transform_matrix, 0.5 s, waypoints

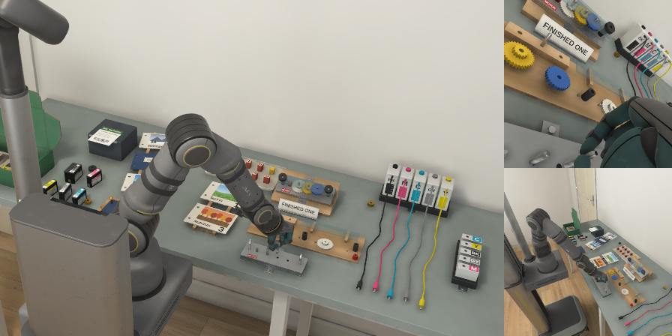R 352 -269 49, -1 1 -100, 86 -52 -1, 0, tips 15 30 90, 16 45 92, 6 37 56. Base. Camera -894 -551 1166, 79 24 -56, 33 -94 7
matrix: 0.516 0.857 -0.006 0.352 0.857 -0.516 0.005 -0.269 0.001 -0.008 -1.000 0.049; gripper: 0.000; thumb: 0.015 0.030 0.090; index: 0.016 0.045 0.092; middle: 0.006 0.037 0.056
base: 0.000 0.000 0.000

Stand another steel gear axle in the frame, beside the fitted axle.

matrix: 0.518 0.855 -0.008 0.352 0.855 -0.518 0.005 -0.269 0.000 -0.009 -1.000 0.047; thumb: 0.015 0.032 0.089; index: 0.016 0.043 0.091
